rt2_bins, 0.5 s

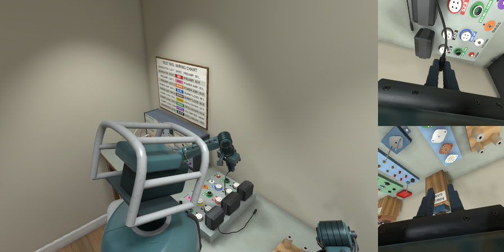R 533 -193 1118, 50 0 -87, 0 100 -1, 28. L 523 417 1044, 29 11 -95, -37 93 -1, 11. Base. Camera -18 -422 1779, 31 84 -44, 93 -36 -2

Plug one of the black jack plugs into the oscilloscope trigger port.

0 128 128 128 128 128 128 191 135 114 128 128 129 124 254 128 135 133
